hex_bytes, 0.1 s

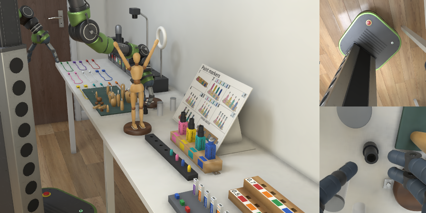R -65 629 1820, -4 100 6, -56 -7 83, 36, tips 0 -28 146, 12 26 146, -12 26 146. L -596 454 1942, 0 100 0, 100 0 1, 126, tips 0 75 145, 12 -74 147, -12 -74 147. Base. Camera 697, 0 34 94, 100 -1 0

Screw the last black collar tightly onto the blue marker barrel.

8027F1812800800800B61800800800800800800800800800800800800800800800000800800800800800800800800800800800800
